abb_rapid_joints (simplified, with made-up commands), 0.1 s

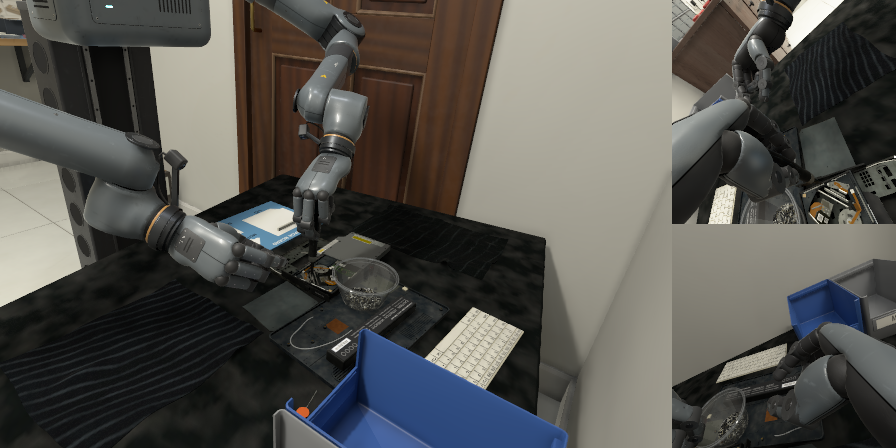R joints 30 61 -71 109 144 28 -9, 518 -95 642, 30 81 -50, 94 -35 0, 8, tips 17 29 123, 25 64 125, 6 44 75, -13 40 67. L joints 42 53 -73 109 65 -35 -18, 484 47 631, 7 -2 -100, -20 98 -3, 7, tips 17 -34 123, 24 -57 124, 6 -59 124, -14 -43 56. Torso joints 526. Base. Camera 883 -468 960, -50 74 -44, 81 59 7
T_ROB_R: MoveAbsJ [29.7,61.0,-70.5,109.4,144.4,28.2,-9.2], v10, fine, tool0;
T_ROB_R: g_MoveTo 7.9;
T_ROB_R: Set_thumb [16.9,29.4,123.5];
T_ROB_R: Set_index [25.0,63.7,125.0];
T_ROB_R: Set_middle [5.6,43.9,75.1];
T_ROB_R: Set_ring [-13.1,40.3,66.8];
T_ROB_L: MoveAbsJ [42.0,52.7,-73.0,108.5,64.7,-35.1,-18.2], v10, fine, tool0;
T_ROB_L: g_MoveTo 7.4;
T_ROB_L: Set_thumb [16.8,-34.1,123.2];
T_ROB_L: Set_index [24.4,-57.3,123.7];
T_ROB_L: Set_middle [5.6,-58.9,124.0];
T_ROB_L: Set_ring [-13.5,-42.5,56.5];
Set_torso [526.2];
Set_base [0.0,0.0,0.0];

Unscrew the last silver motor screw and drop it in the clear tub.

T_ROB_R: g_MoveTo 7.8;
T_ROB_R: Set_thumb [16.4,29.3,123.5];
T_ROB_R: Set_index [24.7,63.2,124.8];
T_ROB_R: Set_middle [5.6,43.9,75.2];
T_ROB_R: Set_ring [-13.2,40.4,66.3];
T_ROB_L: MoveAbsJ [49.7,50.1,-74.0,101.5,93.0,-42.6,-52.7], v400, fine, tool0;
T_ROB_L: g_MoveTo 0.0;
T_ROB_L: Set_thumb [21.8,-69.2,106.1];
T_ROB_L: Set_index [23.4,-40.2,115.8];
T_ROB_L: Set_middle [5.6,-38.1,112.0];
T_ROB_L: Set_ring [-13.4,-42.4,56.6];
Set_base [0.0,0.3,0.0];
